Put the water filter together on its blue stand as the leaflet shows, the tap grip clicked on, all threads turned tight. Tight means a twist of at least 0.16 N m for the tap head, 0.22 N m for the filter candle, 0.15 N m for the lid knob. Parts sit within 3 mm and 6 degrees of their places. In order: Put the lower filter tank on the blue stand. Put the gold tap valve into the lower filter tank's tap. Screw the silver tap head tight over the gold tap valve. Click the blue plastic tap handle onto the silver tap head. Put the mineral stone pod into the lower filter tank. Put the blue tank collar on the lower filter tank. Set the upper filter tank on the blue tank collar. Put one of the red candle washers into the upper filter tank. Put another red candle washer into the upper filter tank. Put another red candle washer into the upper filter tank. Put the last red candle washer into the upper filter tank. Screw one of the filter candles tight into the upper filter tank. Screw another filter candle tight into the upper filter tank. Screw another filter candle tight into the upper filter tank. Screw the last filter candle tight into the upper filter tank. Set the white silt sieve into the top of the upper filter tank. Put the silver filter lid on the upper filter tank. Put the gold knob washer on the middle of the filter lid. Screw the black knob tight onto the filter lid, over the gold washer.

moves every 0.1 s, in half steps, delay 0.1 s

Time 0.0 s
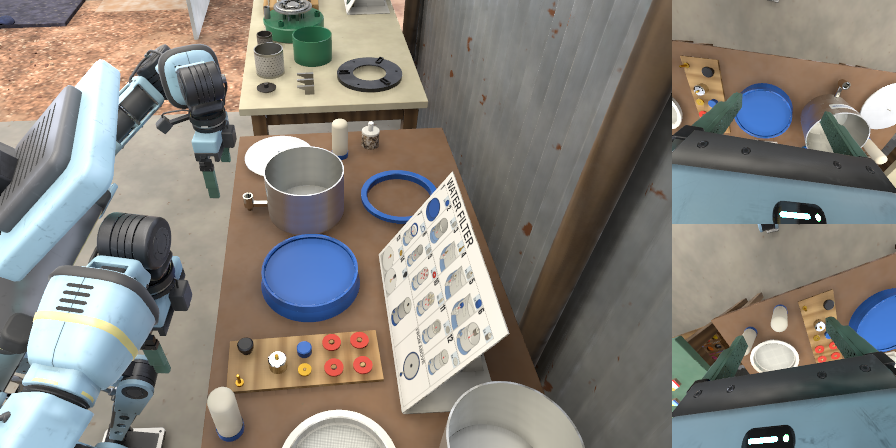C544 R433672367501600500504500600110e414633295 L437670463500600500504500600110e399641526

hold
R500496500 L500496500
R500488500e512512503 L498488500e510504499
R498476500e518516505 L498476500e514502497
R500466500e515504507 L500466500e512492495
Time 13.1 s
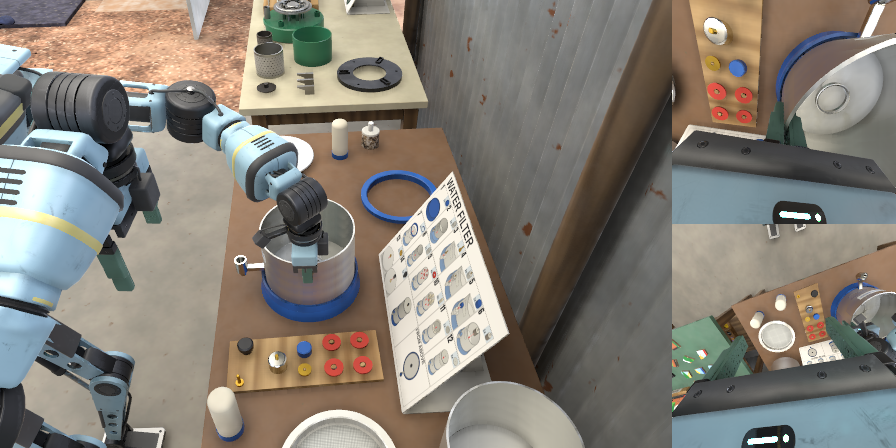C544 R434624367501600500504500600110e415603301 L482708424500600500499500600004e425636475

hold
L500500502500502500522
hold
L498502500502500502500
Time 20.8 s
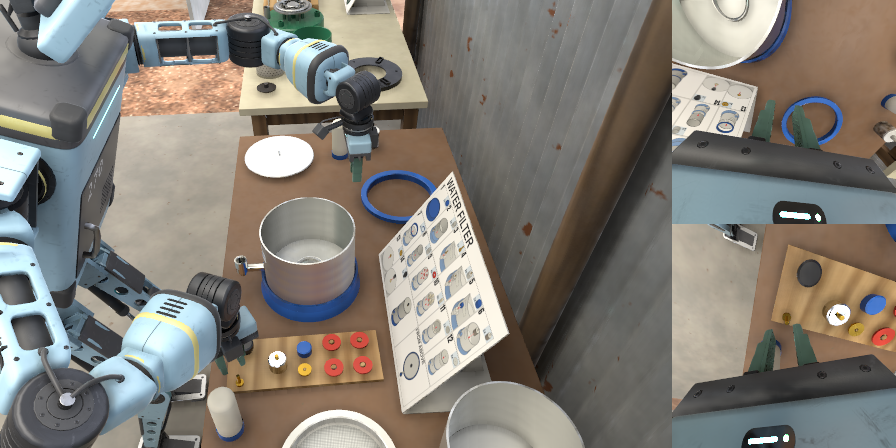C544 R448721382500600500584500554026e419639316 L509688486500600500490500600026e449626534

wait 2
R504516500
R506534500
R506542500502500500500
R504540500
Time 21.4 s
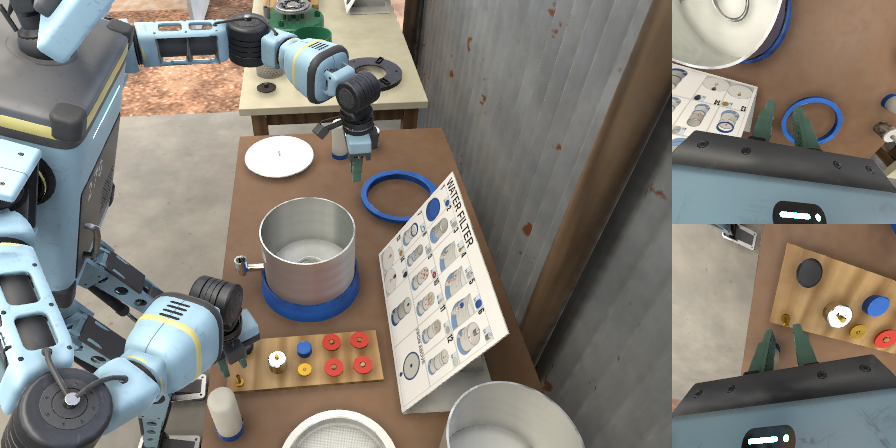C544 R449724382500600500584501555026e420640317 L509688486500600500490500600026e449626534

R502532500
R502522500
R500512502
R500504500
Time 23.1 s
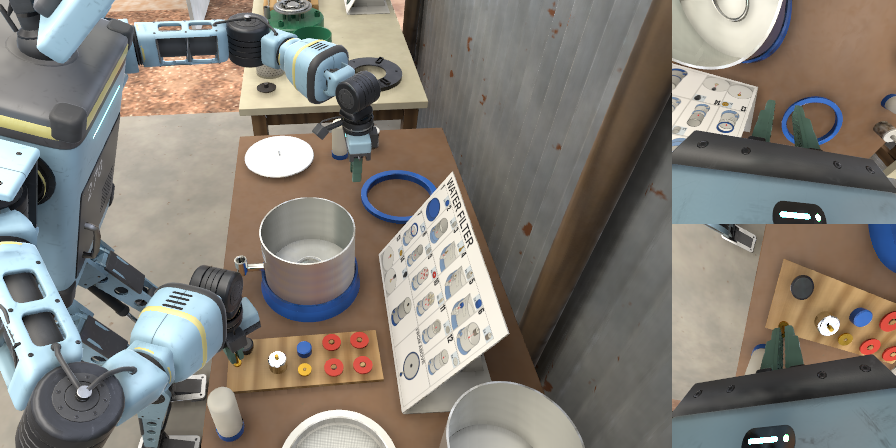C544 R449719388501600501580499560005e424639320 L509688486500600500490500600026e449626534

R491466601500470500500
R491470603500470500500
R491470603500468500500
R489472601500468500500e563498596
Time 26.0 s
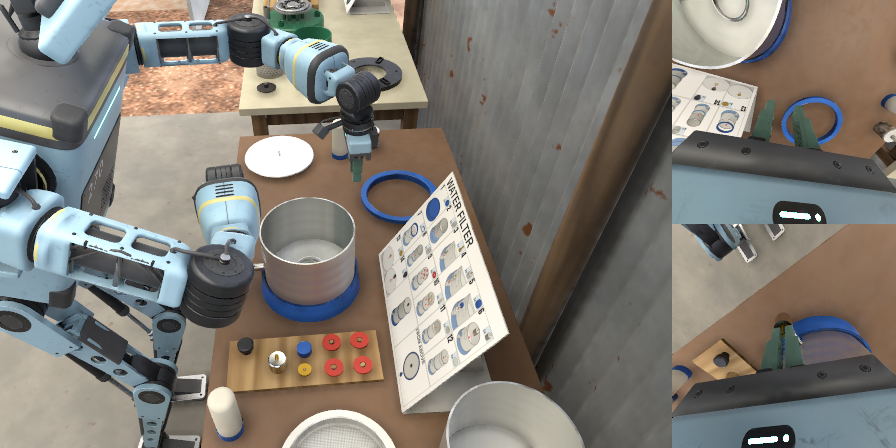C544 R444715448500600500528500596005e453648373 L509688486500600500490500600026e449626534

hold
hold
hold
R500500500500500500516
hold
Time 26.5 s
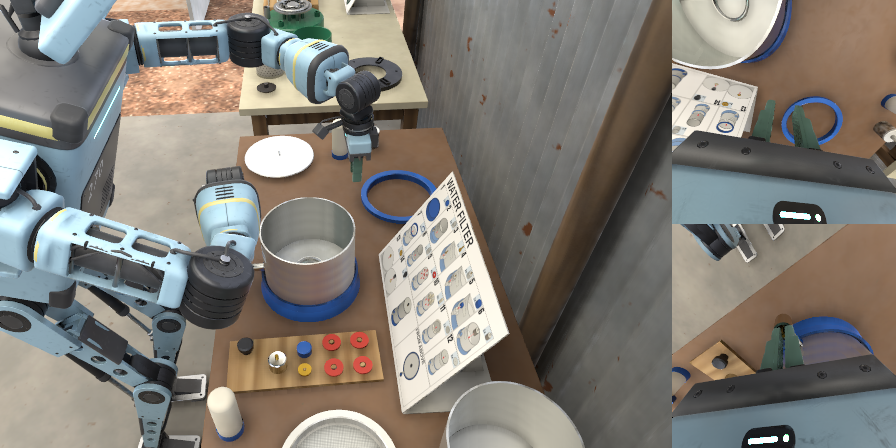C544 R444716448500600500528500596005e453649373 L509688486500600500490500600026e449626534

hold
hold
hold
hold
R500474498
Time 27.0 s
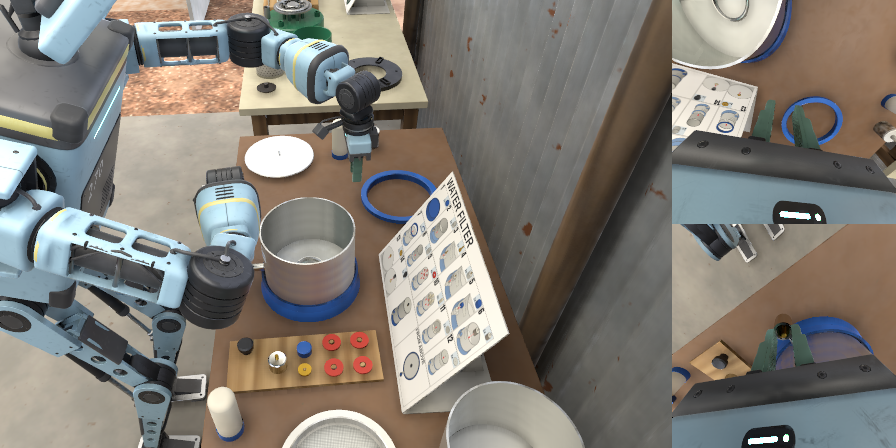C544 R444716448500600500528500596021e453649373 L509688486500600500490500600026e449626534

R500444498500500500533
R504414496500498500500
R505396490500494500500
R514398469500488500500
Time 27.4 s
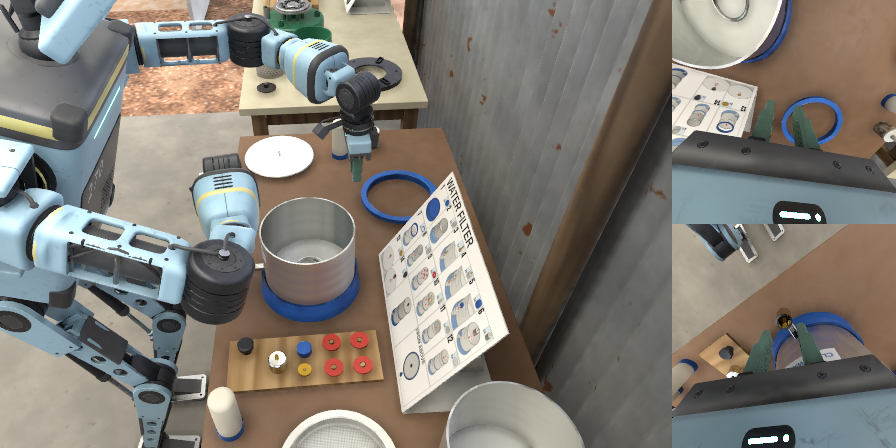C544 R444708448500600500528500596035e455643372 L509688486500600500490500600026e449626534

R522418444498478500500
R533452422498470500500
R540484407500464500500
R541508401500460500500e461484401
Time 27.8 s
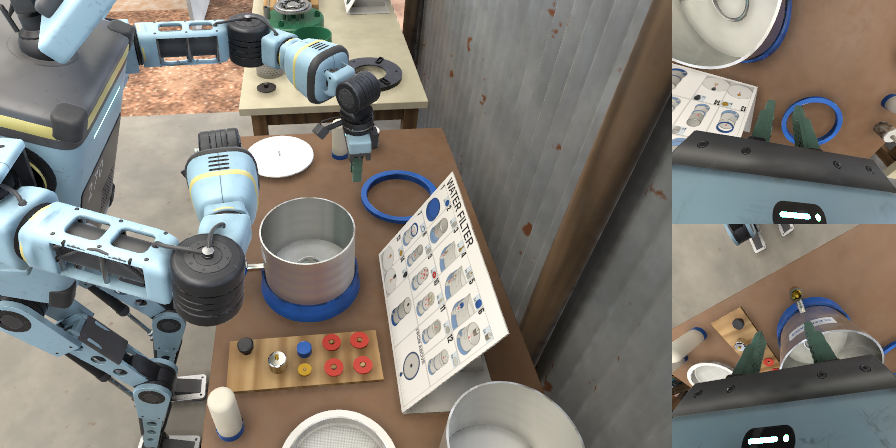C544 R449688437500600500513500599054e454632360 L509688486500600500490500600026e449626534

R541522403500460500500
R538544411500464500500
R532566420500466500500
R533576422500468500500
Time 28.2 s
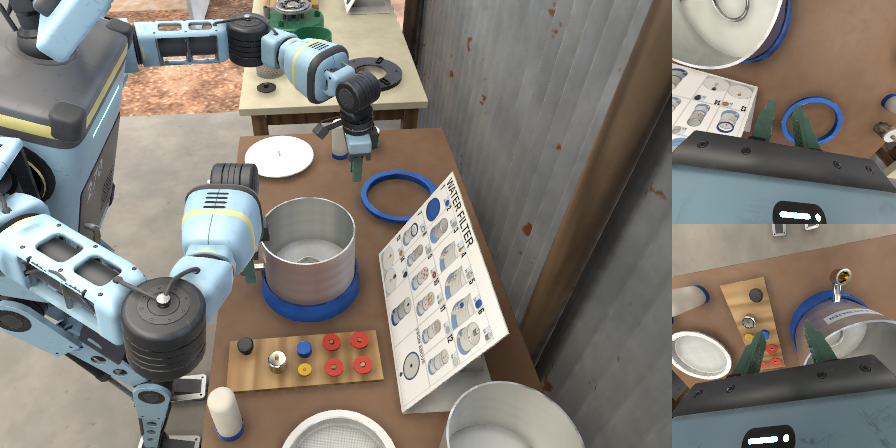C544 R457692416500600500484500599054e445631340 L509688486500600500490500600026e449626534

R531576426500470500500
R527570434500474498500
R524564444500478498500
R517556459500482500500
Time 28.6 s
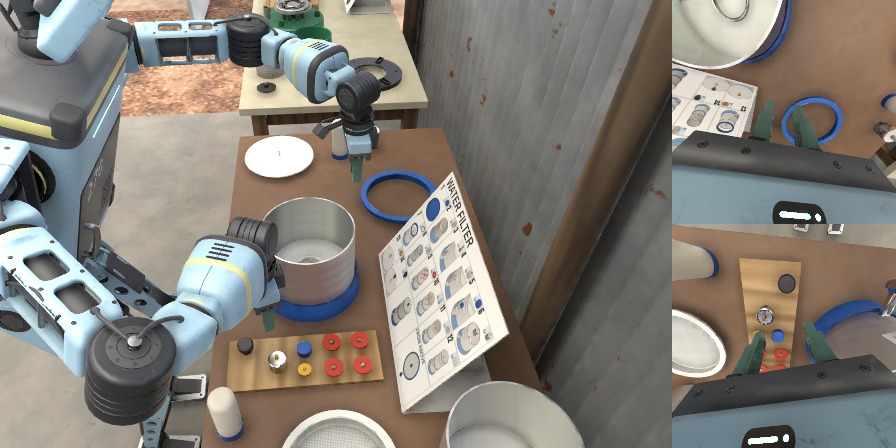C544 R463707401500600500464500593054e436636330 L509688486500600500490500600026e449626534

R512550471500488500500
R507538483500494498500
R505526490500496498500
R502514496
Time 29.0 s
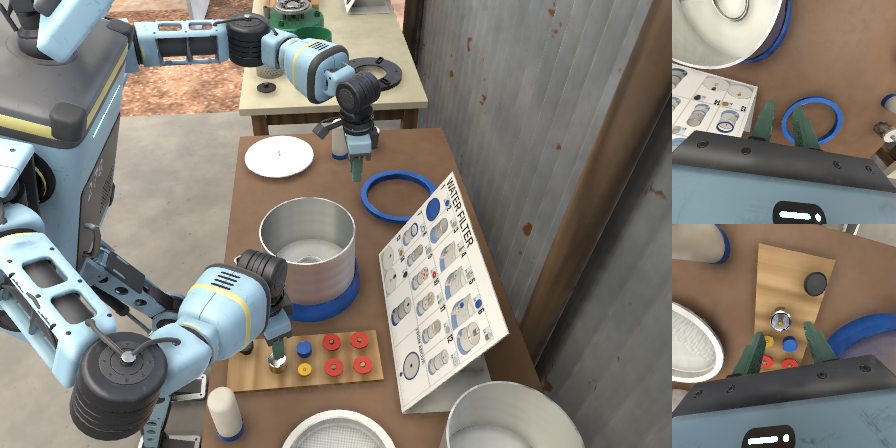C544 R467720393500600500453500588054e434639328 L509688486500600500490500600026e449626534

hold
hold
hold
hold
R504516500e509500507
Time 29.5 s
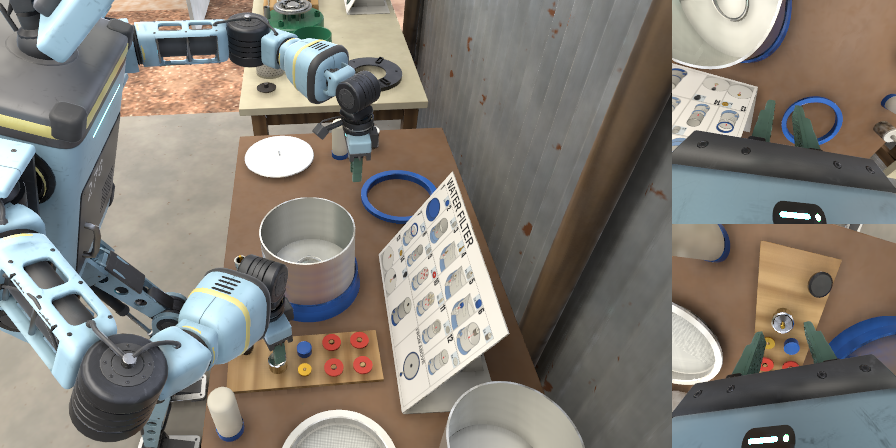C544 R467721392500600500452500588054e433640328 L509688486500600500490500600026e449626534

R506534500498500502500
R504544500
R502542500500500500500
R500536500
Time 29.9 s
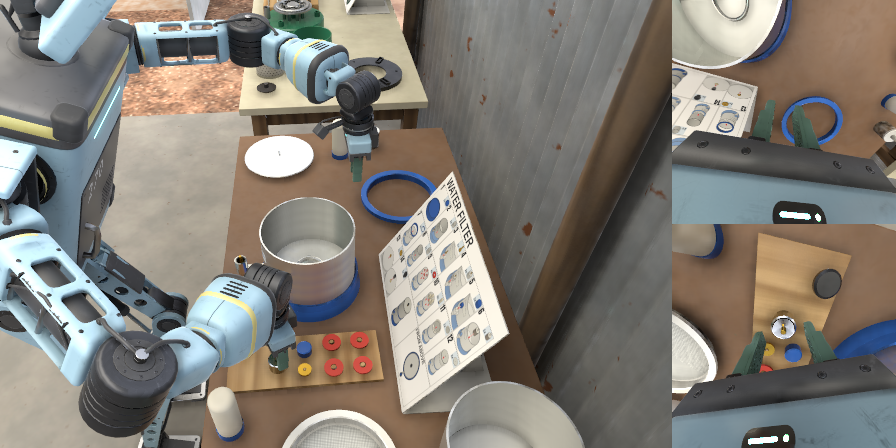C544 R468729392499600499452500588054e435642330 L509688486500600500490500600026e449626534

R500524500
R500512500
hold
hold
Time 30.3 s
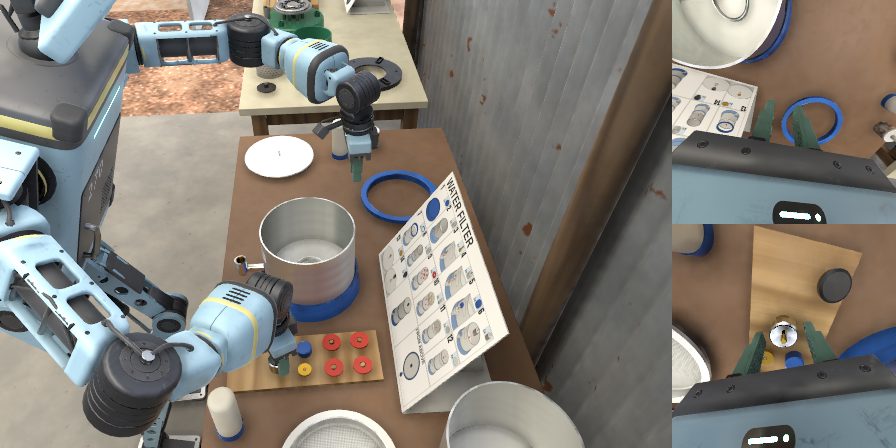C544 R468733392500600499452500588054e435644332 L509688486500600500490500600026e449626534

R500500500500500500460
R500500500500500500460
R500500500500500500460
R500500500500500500490
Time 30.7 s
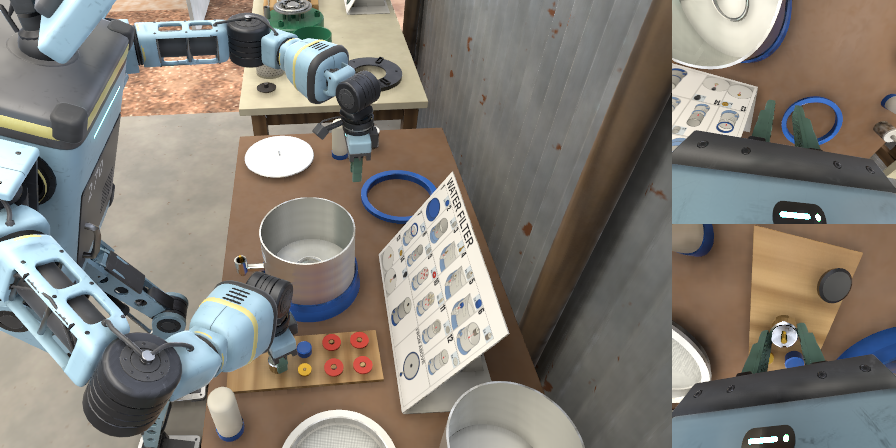C544 R468733392500600499452500588037e435644332 L509688486500600500490500600026e449626534

R500500500500500500490
R500500500500500500490
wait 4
R498476500
R498448504
R493424519500494500500
R485412537500490500500
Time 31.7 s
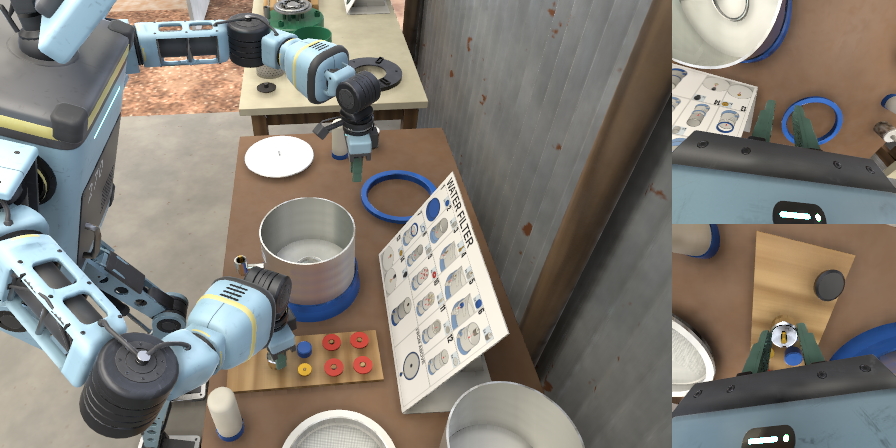C544 R468728392500600500452500588037e435642330 L509688486500600500490500600026e449626534

R478410554500484500500
R473414568500480502500
R469418574500480500500
R467420574500480500500e539468545
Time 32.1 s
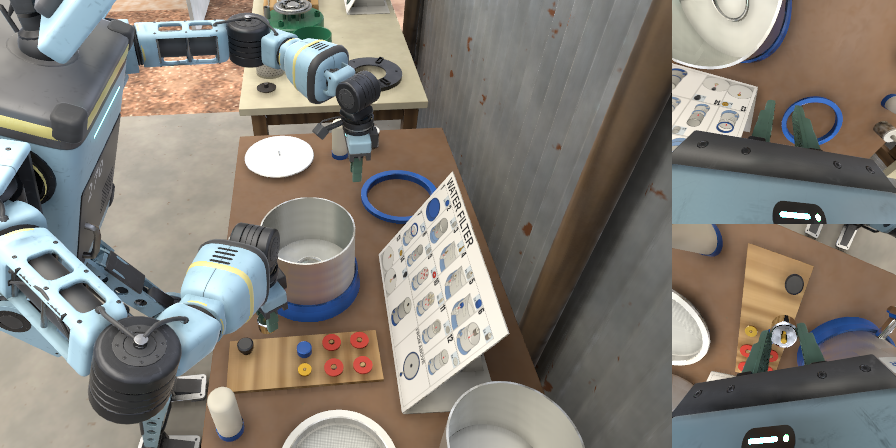C544 R463709403500600500443500582037e439635333 L509688486500600500490500600026e449626534

R467422576500478500500e542464553
R467422576500478500500e542464561
R465432579500478502500
R464444587500476502500
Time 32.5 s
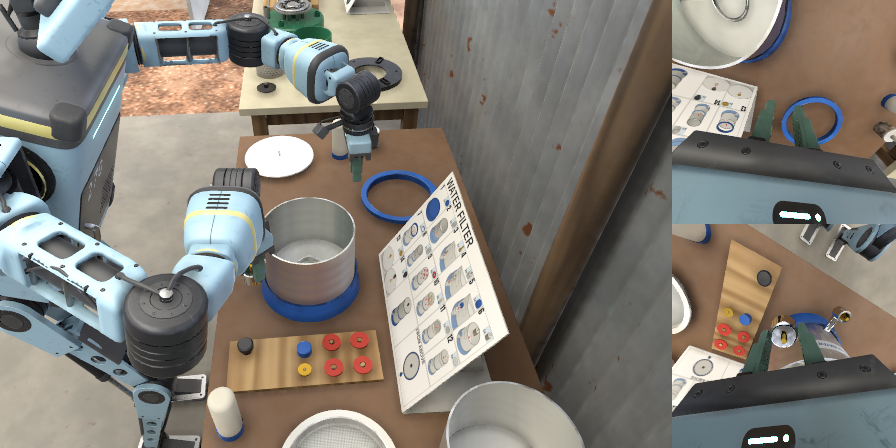C544 R456691420500600500430501572037e448628344 L509688486500600500490500600026e449626534

R462468591500474500500
R462494591500474500500
R467522576502478500500
R474544558502484500500
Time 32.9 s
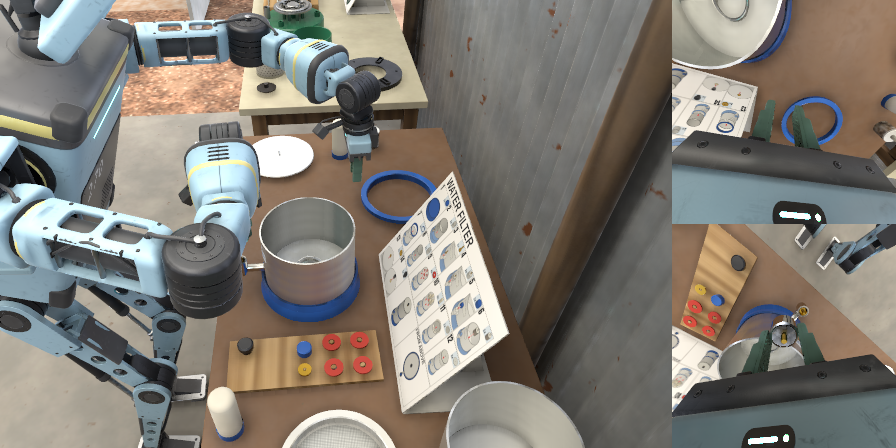C544 R449684437500600499419501559037e456626364 L509688486500600500490500600026e449626534

R484552533502492500500
R493550517502496500500
R498540504
R498528502
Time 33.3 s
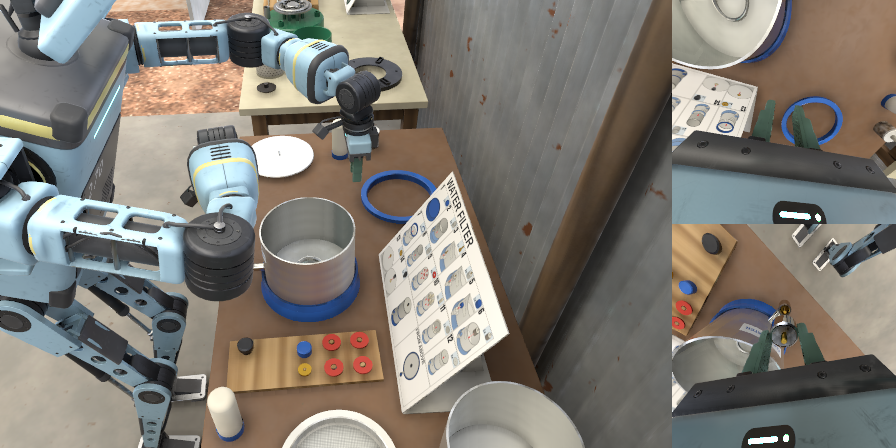C544 R444694448500600500414500550037e457632373 L509688486500600500490500600026e449626534

R500514500
hold
hold
R500500500
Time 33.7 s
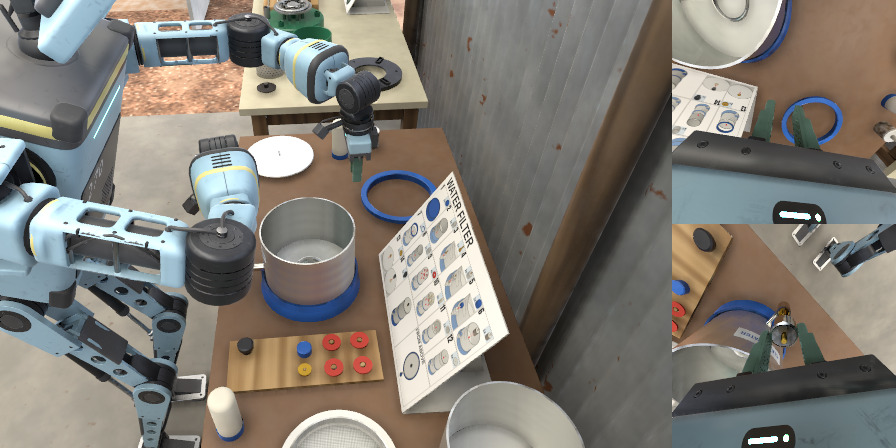C544 R444698448500600500414500550037e457634373 L509688486500600500490500600026e449626534

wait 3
R498524500
R498550500498500500500
R498558500
R498552500500500498500
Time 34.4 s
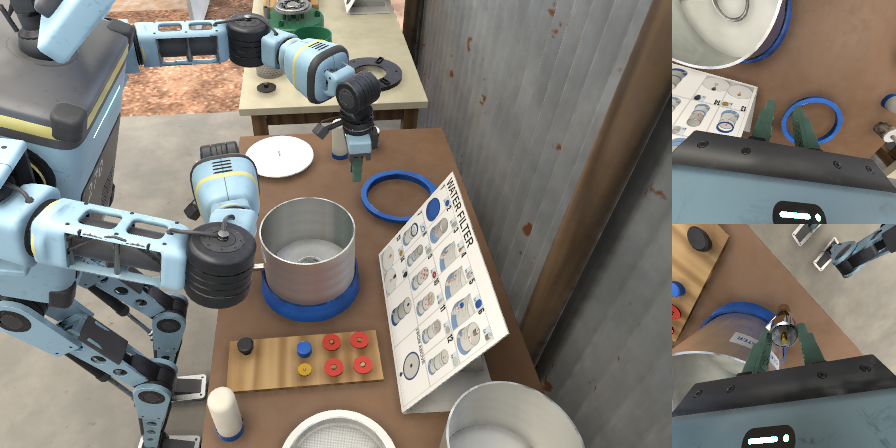C544 R444703448500600499414500550037e456638374 L509688486500600500490500600026e449626534

R498536498
R500520500
R502514500
R500514500
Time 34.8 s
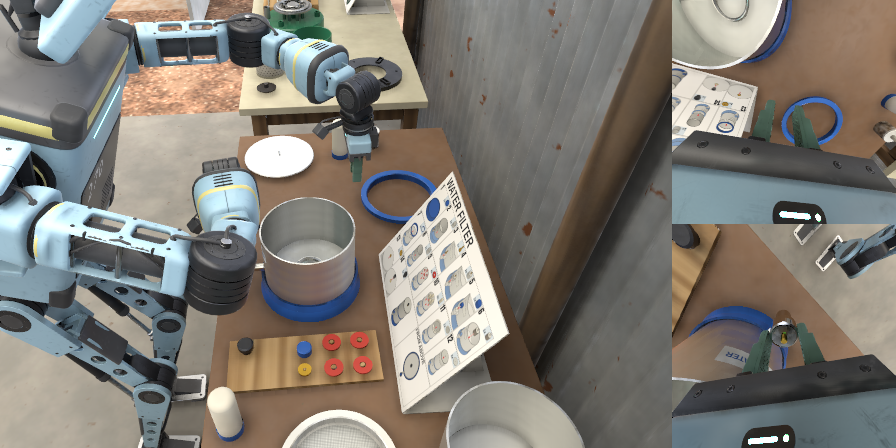C544 R444712448501600499414501550037e455642374 L509688486500600500490500600026e449626534

R498510500
R500506500
hold
hold
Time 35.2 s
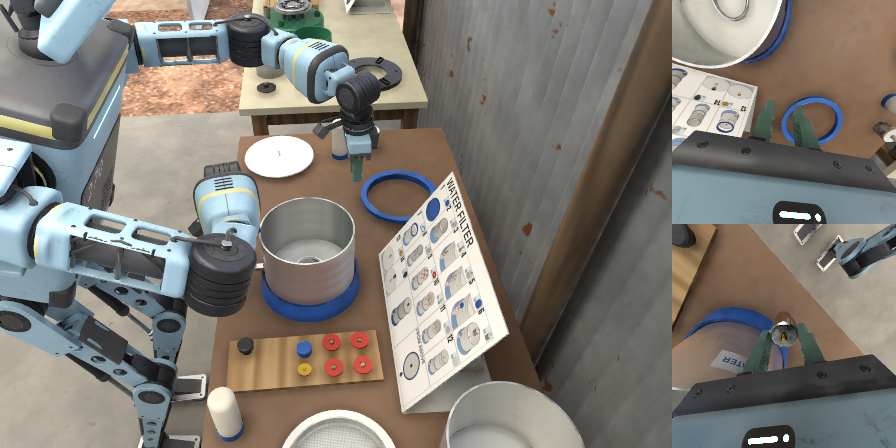C544 R444714448501600499413501550037e455643375 L509688486500600500490500600026e449626534

hold
R500502500500548500500
R500502500500598500500
R500502500500616500500
R500502500500618500500
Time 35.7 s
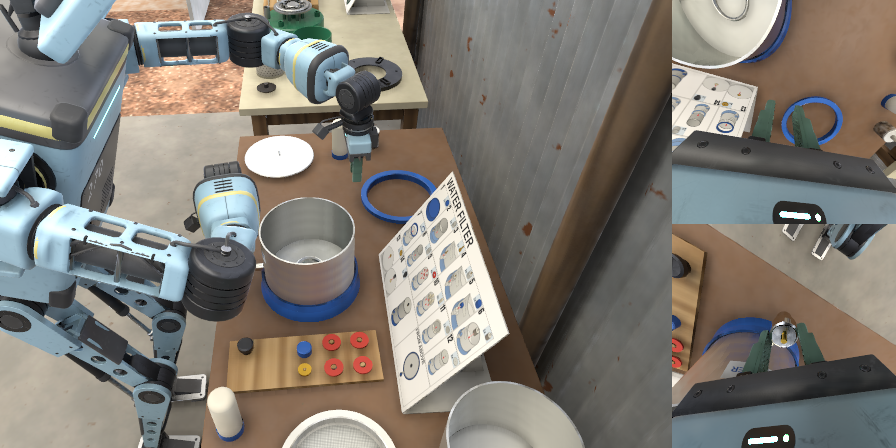C544 R444714448501600499428501570037e454646374 L509688486500600500490500600026e449626534

R500502500500618500500
R500502500500618500500
R500502500498618500500
R500502500498618500500
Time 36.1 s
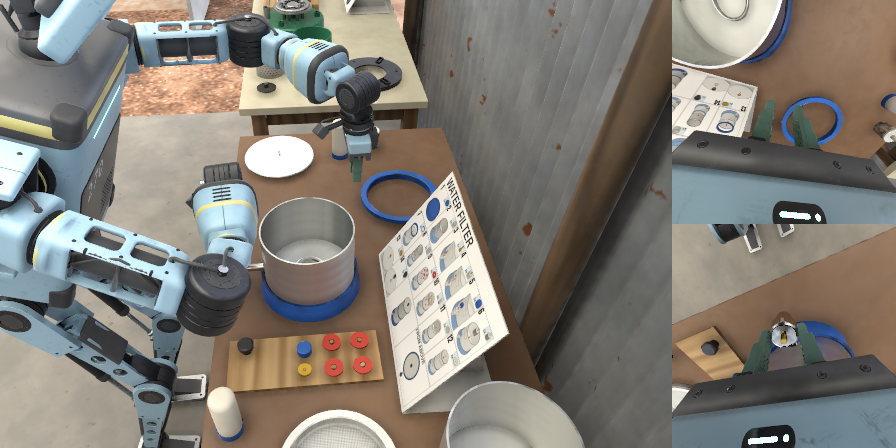C544 R444714448501600500519500598037e451653372 L509688486500600500490500600026e449626534

R500502500500616500500
R500502500500616500500
R500502500500618500500
R500502500500618500500
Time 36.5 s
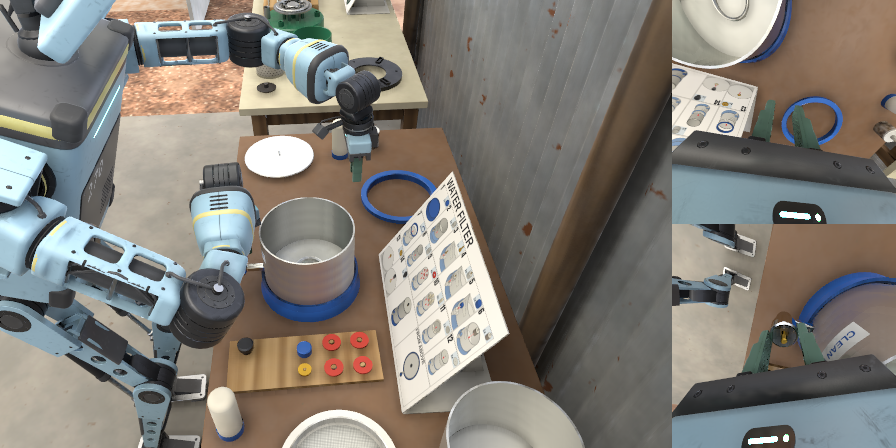C544 R443714448501600499582499557037e447661372 L509688486500600500490500600026e449626534

R500502500500618500500
R502502500500616500500
R502502500500616500500
R502500502500616500500
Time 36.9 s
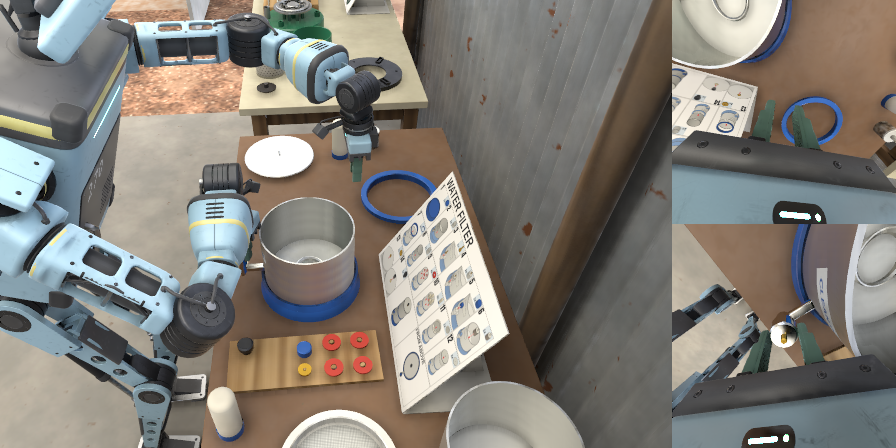C544 R443714448501600499596499472037e441670372 L509688486500600500490500600026e449626534

R500500502500618500500
R500500500500618500500
R500500500500616500500
R500500502500616500500
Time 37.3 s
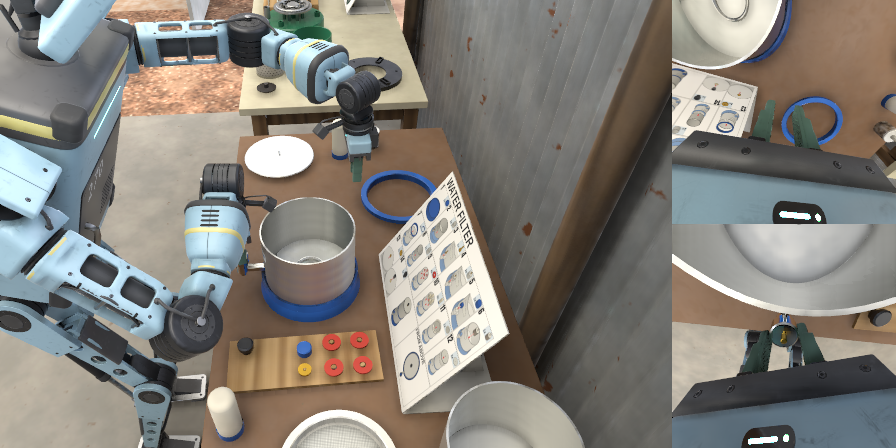C544 R443714448501600499530499404037e434679375 L509688486500600500490500600026e449626534

R502500502502616500500
R502500502502618500500e465530516
R502500500500618500500e483514509
R502500500500610500500e494502502
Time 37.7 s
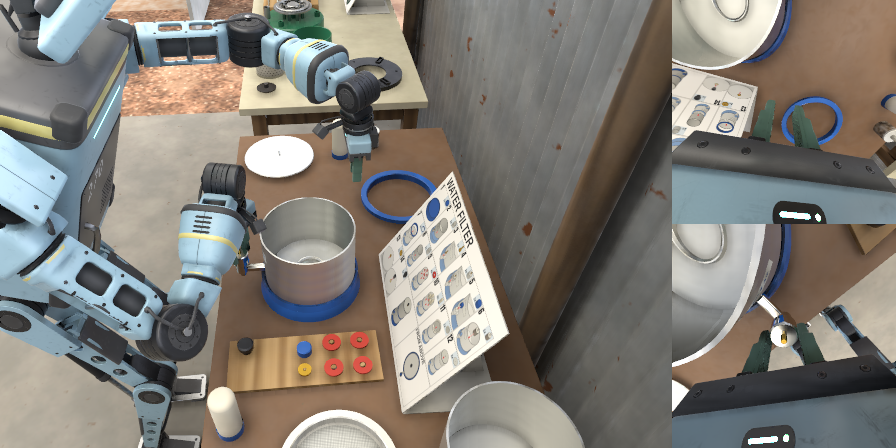C544 R443714448500600499445499416037e426686379 L509688486500600500490500600026e449626534

R500500500500568500500
hold
hold
hold
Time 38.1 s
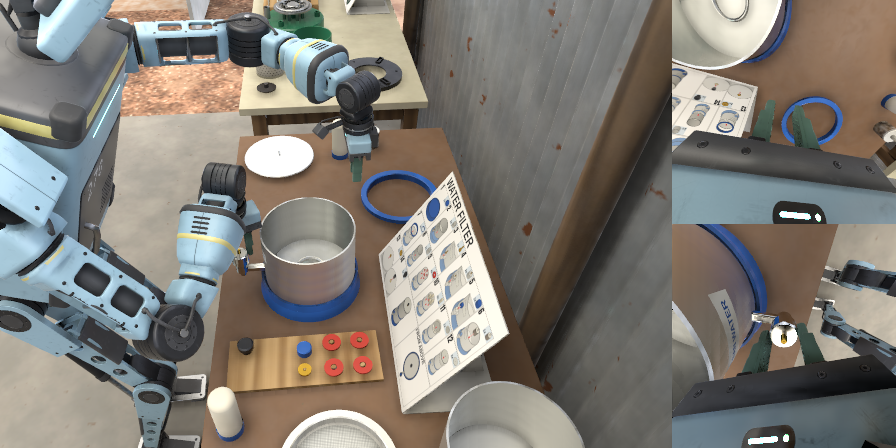C544 R443714448500600499411500455037e424687379 L509688486500600500490500600026e449626534

R500500500500500500510
R500500500500500500509
hold
hold
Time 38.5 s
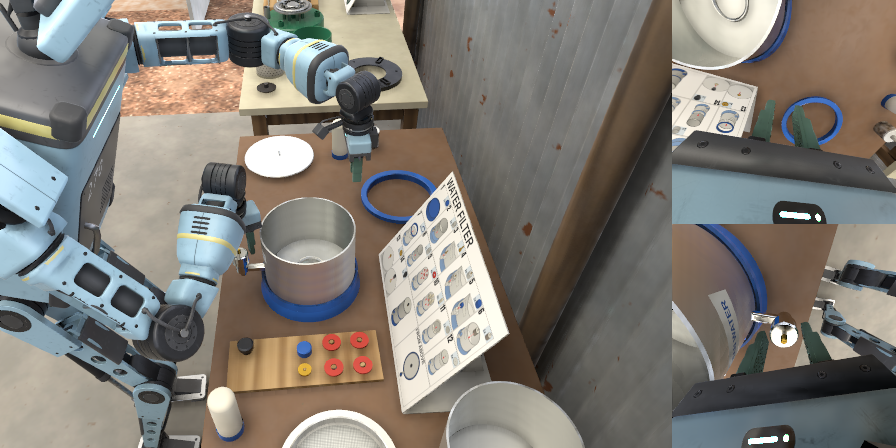C544 R443714448500600499411500455047e425687379 L509688486500600500490500600026e449626534

R500500500500492500500e514490493
R500500502500452500500e556454472
R500500502500412500500e591412459
R500500498500394500500e590398466
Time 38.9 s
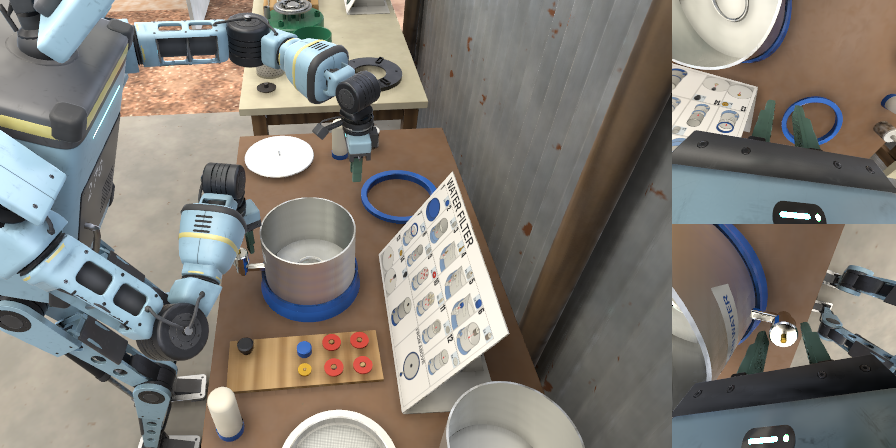C544 R443714449501600499418500442046e430683377 L509688486500600500490500600026e449626534

R498500496500390502500
R498500498500388502500
R498500500500390502500
R500500500500390500500
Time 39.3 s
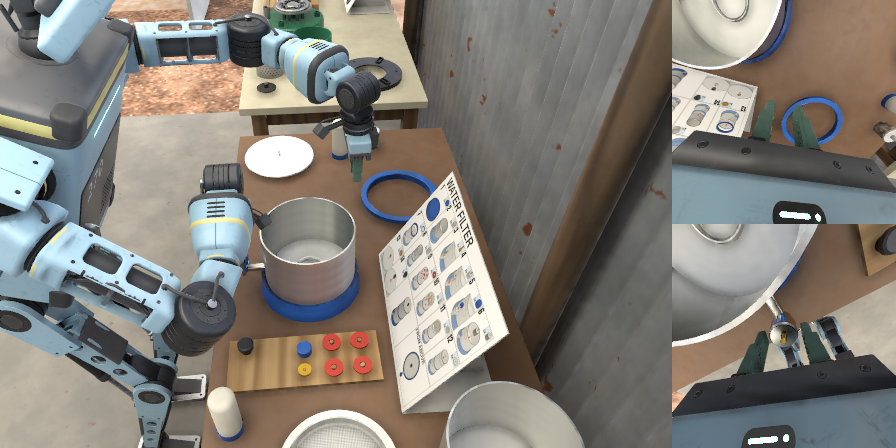C544 R443714448501600499486499401046e443667372 L509688486500600500490500600026e449626534

R500500498500390500500
R500498498500390500500e524458498
R500498500500390502500
R500500500500390502500
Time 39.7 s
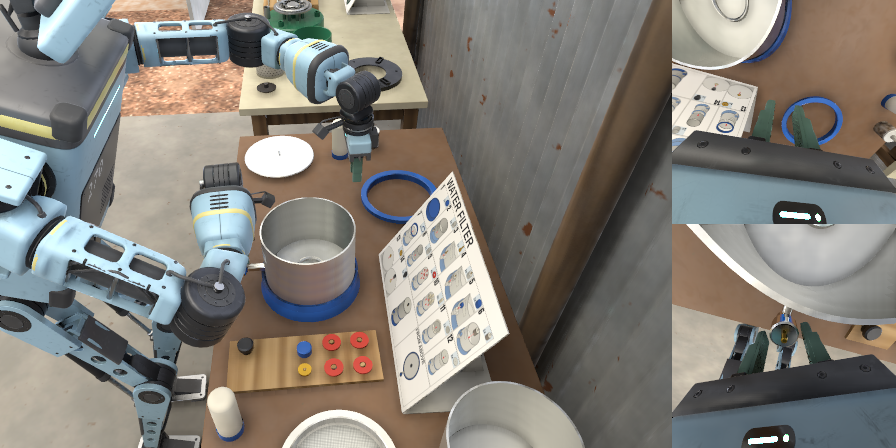C544 R443714448501600499555498417046e449658372 L509688486500600500490500600026e449626534

R500500500502390502500
R500500500502390500500
R500500500500390500500
R500500500500390500500
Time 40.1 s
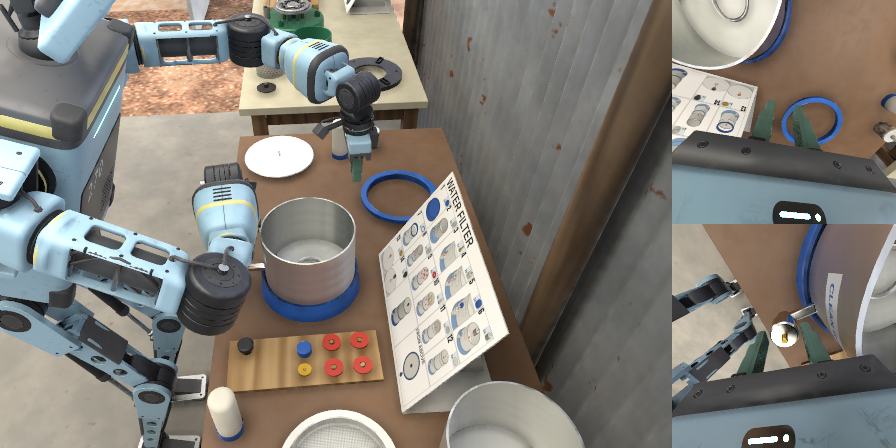C544 R444714448501600499600499495046e452651373 L509688486500600500490500600026e449626534

R500500500500390500500
R500500500500390500500
R500498500500390502500e513464509
R500498500500390502500
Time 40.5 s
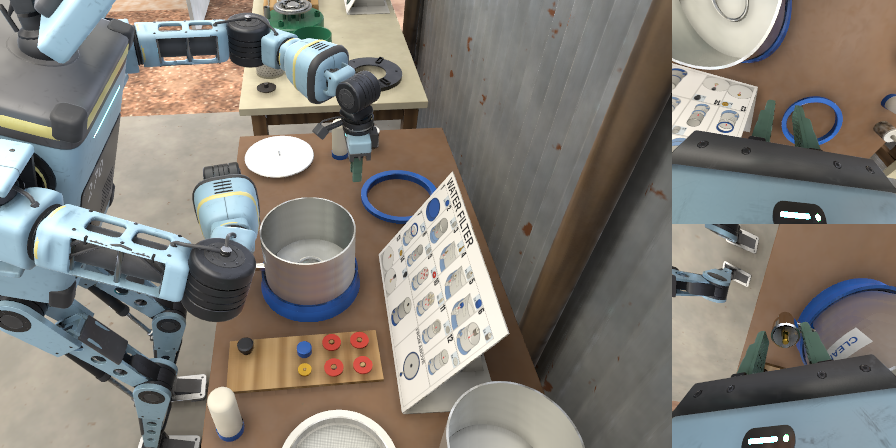C544 R444714448501600499571500571046e455645374 L509688486500600500490500600026e449626534

R500500500500390500500
R500500500500390500500
R500500500500388500500
R500500500500390502500
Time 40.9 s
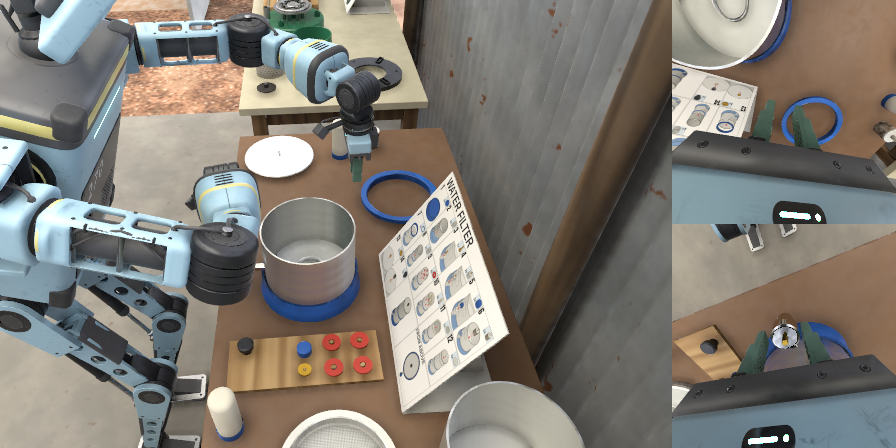C544 R444714448501600499495501600046e457638376 L509688486500600500490500600026e449626534

R500500500500390502500
R500500500500390500500
R500498500502396500500e505472512
R500500500500436500500
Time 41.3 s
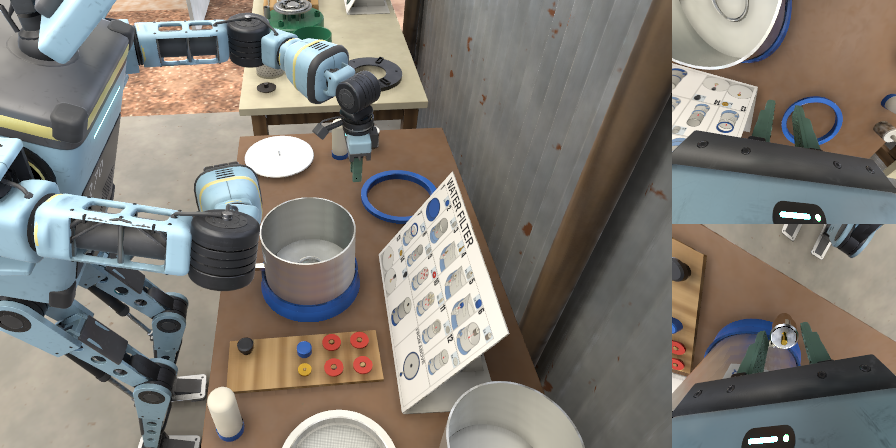C544 R444714448501600499423501564046e458633378 L509688486500600500490500600026e449626534

R500500500500478500460
R500500500500498500460
R500500500500500500462
hold
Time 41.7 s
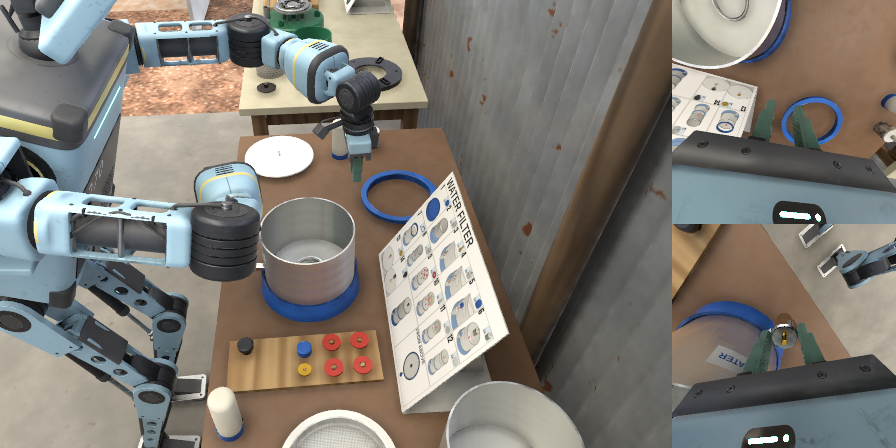C544 R444714448501600499408501539037e458630379 L509688486500600500490500600026e449626534

R500500500500508500500
R500500500500550500500
R500500500500592500500
R500500500500612500500
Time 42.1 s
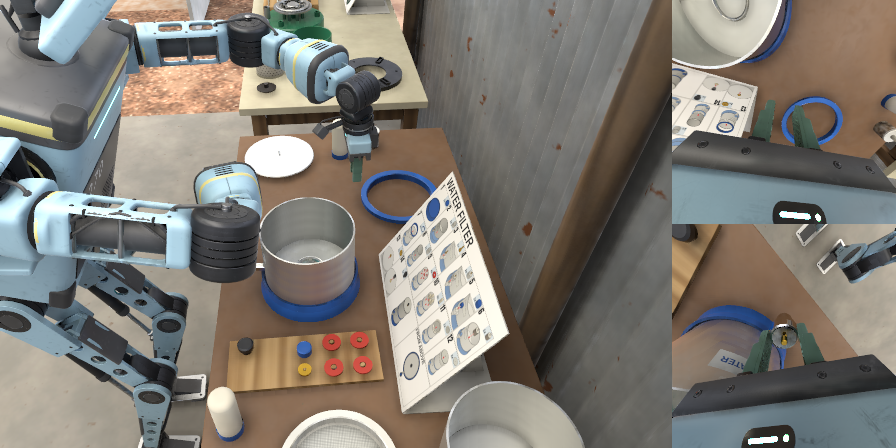C544 R443714448501600499411501546036e458631379 L509688486500600500490500600026e449626534

R502500500500616500500
R502500500500616500500
R502500500500616500500e493522492
R500498500500616500500
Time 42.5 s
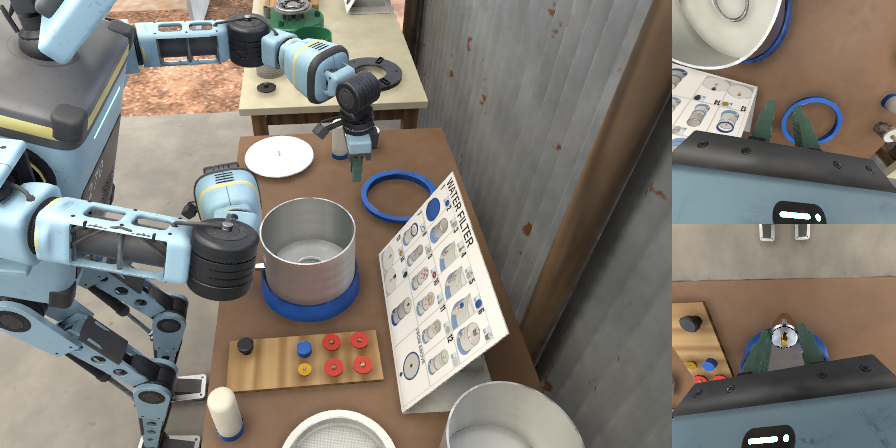C544 R444714448501600499474501596036e457638376 L509688486500600500490500600026e449626534

R500498500498616500500
R500500500498616500500
R500500500500616500500
R500498500500616500500
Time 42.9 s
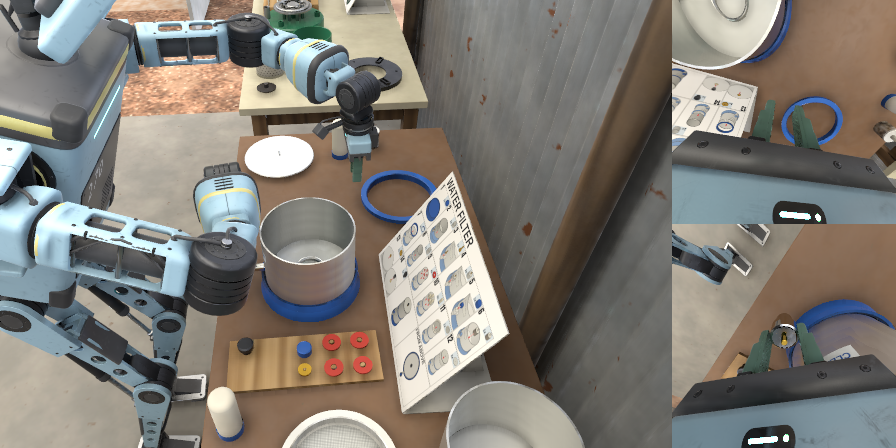C544 R444714448501600499557500582036e455644374 L509688486500600500490500600026e449626534

R500498500498618500500
R500498500498618500500
R500500500500616500500
R498498500500616500500e486528495
